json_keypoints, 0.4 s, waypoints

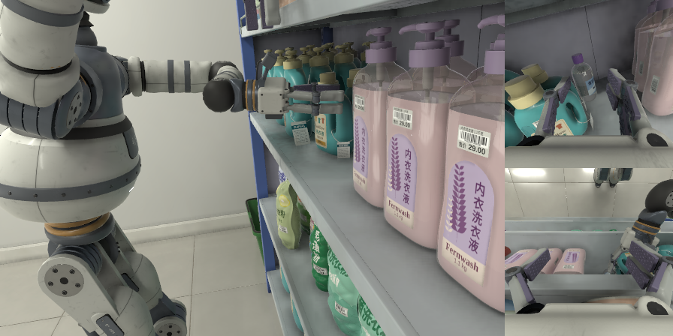R 359 -190 1129, 0 0 -100, 0 100 0, 120. L 500 -71 993, 97 -23 -9, -24 -95 -22, 62. Camera 260 -804 1111, 8 94 -32, 99 -12 -10
{"right": {"points": [358.6, -190.4, 1249.1, 358.6, -260.5, 1129.1, 358.7, -120.5, 1129.0]}, "left": {"points": [383.8, -44.3, 1003.4, 490.3, -110.1, 983.9, 510.0, -32.8, 1001.6]}}

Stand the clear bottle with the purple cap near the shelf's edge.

{"right": {"points": [358.7, -190.5, 1249.1, 358.6, -260.5, 1129.0, 358.7, -120.5, 1129.1]}, "left": {"points": [493.6, -79.7, 1021.8, 614.5, -116.8, 1013.2, 611.9, -35.1, 1013.4]}}
